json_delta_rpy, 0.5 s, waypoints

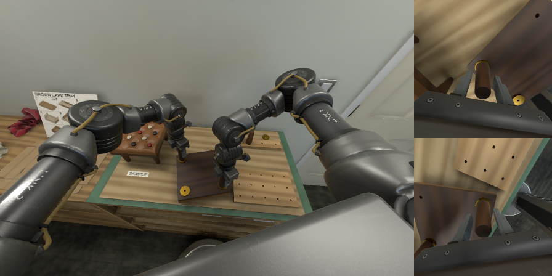R 382 -171 142, 0 0 -100, -97 -25 0, 47. L 580 -12 143, 0 0 -100, -90 -43 0, 47. Base. Head -16 49. Camera 125 -21 745, 63 -18 -75, -27 -96 0

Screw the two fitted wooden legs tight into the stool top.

{"right": {"position": {"x": 0.0, "y": -0.1, "z": -8.6}, "rotation": {"roll": -0.2, "pitch": -0.2, "yaw": 71.3}}, "left": {"position": {"x": -0.5, "y": 0.1, "z": -9.4}, "rotation": {"roll": 0.4, "pitch": -0.2, "yaw": 68.4}}, "base": {"forward": 0.1, "left": 0.0, "turn_left": 0.0}}
